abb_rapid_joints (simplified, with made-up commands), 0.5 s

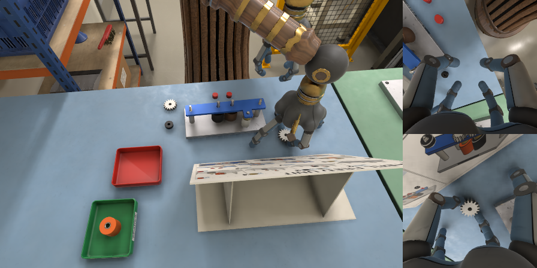R joints 6 44 -78 49 47 -69 -138, 686 18 18, 0 0 -100, -100 -8 0, 41, tips 0 -31 178, 116 0 176, 0 30 178, -116 0 177. L joints 6 -2 -31 104 -1 -103 34, 478 44 108, -1 0 -100, -99 -14 1, 71, tips 0 46 179, 46 0 179, 0 -45 179, -46 0 179. Torso joints 663. Base. Camera 991 -313 630, -52 9 -85, 22 97 -3
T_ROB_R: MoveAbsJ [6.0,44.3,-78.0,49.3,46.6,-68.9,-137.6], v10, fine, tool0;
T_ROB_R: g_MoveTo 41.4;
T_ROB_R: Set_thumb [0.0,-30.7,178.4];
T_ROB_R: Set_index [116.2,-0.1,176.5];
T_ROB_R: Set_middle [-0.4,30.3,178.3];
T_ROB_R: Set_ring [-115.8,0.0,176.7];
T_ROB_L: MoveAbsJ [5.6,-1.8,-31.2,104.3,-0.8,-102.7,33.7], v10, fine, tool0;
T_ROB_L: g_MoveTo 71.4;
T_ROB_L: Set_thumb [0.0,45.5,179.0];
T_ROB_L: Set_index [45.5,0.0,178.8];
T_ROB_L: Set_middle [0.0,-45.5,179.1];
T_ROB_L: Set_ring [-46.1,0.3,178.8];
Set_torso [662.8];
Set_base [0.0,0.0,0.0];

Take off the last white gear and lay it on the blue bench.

T_ROB_R: MoveAbsJ [6.2,44.2,-78.1,49.5,46.5,-68.9,-137.6], v10, fine, tool0;
T_ROB_R: g_MoveTo 44.5;
T_ROB_R: Set_thumb [0.0,-33.1,178.8];
T_ROB_R: Set_index [116.0,-0.1,176.6];
T_ROB_R: Set_middle [-0.5,31.4,178.3];
T_ROB_R: Set_ring [-116.5,0.0,177.3];
T_ROB_L: MoveAbsJ [5.6,-1.8,-31.2,104.2,-0.7,-102.7,33.7], v10, fine, tool0;
T_ROB_L: g_MoveTo 71.5;
T_ROB_L: Set_thumb [0.0,45.6,179.0];
T_ROB_L: Set_index [45.4,0.0,178.7];
T_ROB_L: Set_middle [0.0,-45.6,179.1];
T_ROB_L: Set_ring [-46.4,0.3,178.8];
Set_base [0.0,0.1,0.0];
